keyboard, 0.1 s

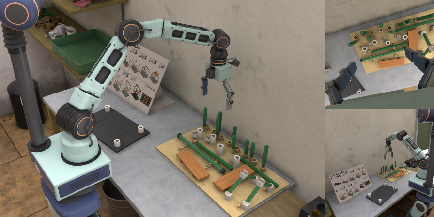R 212 907 1397, 2 100 -2, 58 -3 -82, 138. Base. Camera 2012, -1 56 83, 100 1 0

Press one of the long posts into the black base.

> d1 f5 w3
